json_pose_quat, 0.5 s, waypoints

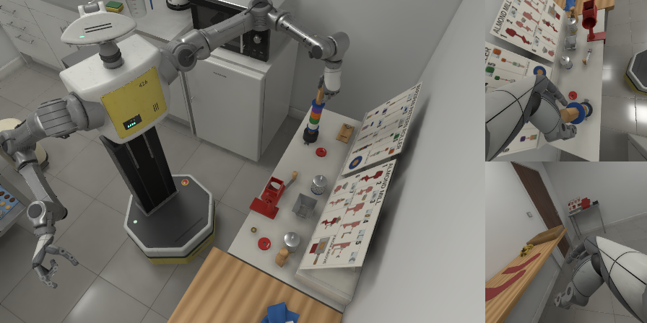R 309 -527 946, 85 17 -49, 24 -97 7, 48, tips 11 7 134, 16 95 136, 7 47 80, -11 44 71. L 486 640 1099, -36 23 -90, -75 50 43, 28, tips 14 -20 134, 16 -82 136, 6 -46 79, -11 -43 71. Base. Camera 983 -332 2064, -41 41 -81, 71 70 -1
{"right": {"position": [0.309, -0.527, 0.946], "rotation": [0.030, -0.854, -0.122, -0.504], "gripper": 0.048, "thumb": [0.011, 0.007, 0.134], "index": [0.016, 0.095, 0.136], "middle": [0.007, 0.047, 0.080], "ring": [-0.011, 0.044, 0.071]}, "left": {"position": [0.486, 0.640, 1.099], "rotation": [0.107, 0.459, -0.860, -0.193], "gripper": 0.028, "thumb": [0.014, -0.020, 0.134], "index": [0.016, -0.082, 0.136], "middle": [0.006, -0.046, 0.079], "ring": [-0.011, -0.043, 0.071]}, "base": [0.000, 0.000, 0.000]}

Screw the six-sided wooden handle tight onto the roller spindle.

{"right": {"rotation": [0.030, -0.854, -0.122, -0.505], "thumb": [0.012, 0.006, 0.134], "index": [0.017, 0.095, 0.136]}, "left": {"position": [0.485, 0.643, 1.099], "rotation": [0.191, 0.854, -0.472, -0.106], "gripper": 0.029, "thumb": [0.013, -0.019, 0.134], "middle": [0.006, -0.047, 0.079]}}
